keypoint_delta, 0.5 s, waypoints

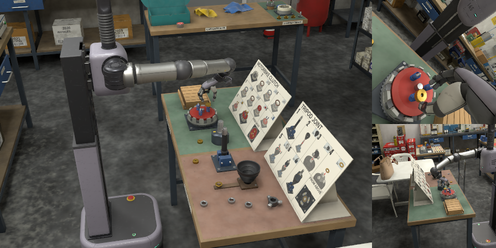R 86 1002 1887, 0 100 0, -100 0 1, 38, tips 13 14 105, 20 65 105, 5 65 105, -8 34 55. Base. Camera 1123, -1 52 86, 100 2 0

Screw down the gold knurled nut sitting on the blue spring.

R502524499506499499497499498t500499500i500500500m500500500r500500501 B500500500
